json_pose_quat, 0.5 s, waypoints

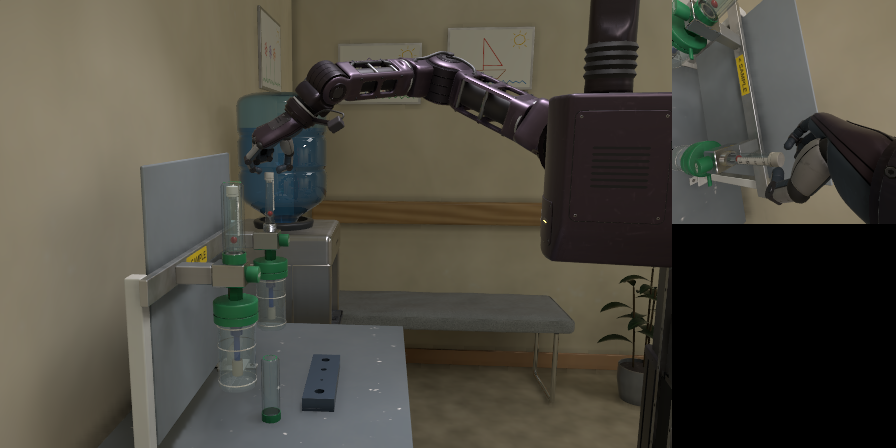R 605 -138 434, 27 -33 -90, 77 64 0, 17, tips 14 18 91, 14 58 91, 6 37 55, -8 34 49, -18 34 44. Base. Camera 201 869 519, 26 -95 -16, -97 -26 0
{"arm": {"position": [0.605, -0.138, 0.434], "rotation": [0.198, 0.412, 0.884, -0.094], "gripper": 0.017, "thumb": [0.014, 0.018, 0.091], "index": [0.014, 0.058, 0.091], "middle": [0.006, 0.037, 0.055], "ring": [-0.008, 0.034, 0.049], "little": [-0.018, 0.034, 0.044]}, "base": [0.000, 0.000, 0.000]}

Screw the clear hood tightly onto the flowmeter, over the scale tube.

{"arm": {"position": [0.598, -0.130, 0.458], "rotation": [0.193, 0.413, 0.885, -0.090], "gripper": 0.016, "thumb": [0.014, 0.019, 0.090], "index": [0.014, 0.059, 0.091], "middle": [0.006, 0.037, 0.063], "ring": [-0.008, 0.034, 0.054], "little": [-0.018, 0.033, 0.049]}}
